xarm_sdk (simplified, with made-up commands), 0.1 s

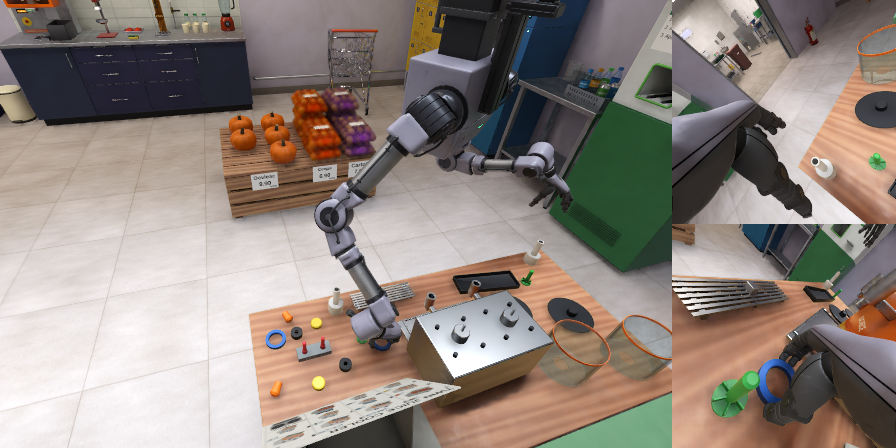R 118 -394 19, 0 0 -100, 21 98 0, 65, tips 15 7 124, 24 86 125, 5 87 125, -11 40 66, -27 37 59. L 339 340 292, 0 0 -100, -87 -50 0, 96, tips 15 12 123, 26 -105 124, 5 -106 125, -16 -106 122, -40 -102 103. Base. Camera 388 -985 1038, -49 59 -64, 75 66 3
right.set_servo_cartesian([118.3, -393.5, 18.6, 179.9, 0.0, 167.9])
right.set_gripper_position(572)
right.move_thumb(15.0, 6.8, 124.3)
right.move_index(24.1, 86.0, 125.2)
right.move_middle(5.0, 86.9, 125.4)
right.move_ring(-11.3, 40.2, 66.0)
right.move_little(-27.0, 37.5, 59.4)
left.set_servo_cartesian([339.4, 339.9, 292.5, -179.8, 0.0, -60.1])
left.set_gripper_position(850)
left.move_thumb(15.0, 12.0, 123.1)
left.move_index(25.9, -105.4, 124.4)
left.move_middle(5.0, -106.2, 125.3)
left.move_ring(-16.1, -106.3, 121.7)
left.move_little(-39.7, -102.0, 103.2)
base.move(0.0, 0.0, 0.0)

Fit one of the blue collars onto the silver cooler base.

right.set_servo_cartesian([118.3, -393.5, 16.2, 180.0, 0.0, 167.9])
right.set_gripper_position(422)
right.move_thumb(15.0, 9.3, 124.8)
right.move_index(23.2, 82.1, 125.3)
right.move_middle(5.0, 81.9, 125.4)
right.move_ring(-11.3, 40.2, 66.1)
right.move_little(-27.0, 37.5, 59.5)
left.set_servo_cartesian([339.2, 339.9, 292.5, -179.8, 0.0, -60.1])
